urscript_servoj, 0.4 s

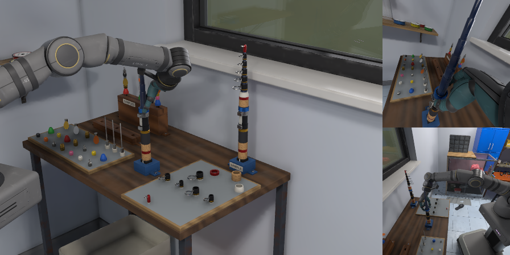R joints 22 65 -18 44 63 81 -64, 593 -138 204, -21 41 -89, 89 45 0, 20, tips 13 16 105, 13 61 106, 5 37 62. Torso joints 563. Base. Camera -677 -905 748, 83 41 -38, 43 -90 -2
servoj([0.3870, 1.1366, -0.3190, 0.7641, 1.0939, 1.4079, -1.1133])
rq_move(192)
set_thumb([0.013, 0.016, 0.105])
set_index([0.013, 0.061, 0.106])
set_middle([0.005, 0.037, 0.062])
set_torso([0.563])
set_base([0.000, 0.000, 0.0000])

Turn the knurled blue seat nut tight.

servoj([0.4025, 1.1830, -0.3114, 0.6815, 1.0861, 1.4555, -1.1117])
rq_move(252)
set_thumb([0.013, 0.022, 0.105])
set_index([0.013, 0.055, 0.105])
set_middle([0.005, 0.037, 0.061])
